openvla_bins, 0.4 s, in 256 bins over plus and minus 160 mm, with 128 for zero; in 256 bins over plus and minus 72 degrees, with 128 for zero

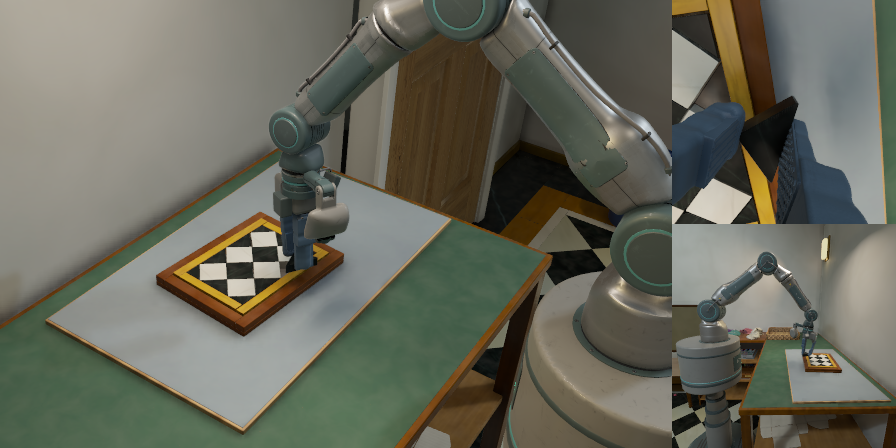R -58 63 1470, 0 88 47, 47 41 -78, 28. Base. Camera 972, 6 -82 -56

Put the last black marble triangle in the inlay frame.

117 126 159 130 98 107 63 128 128 128
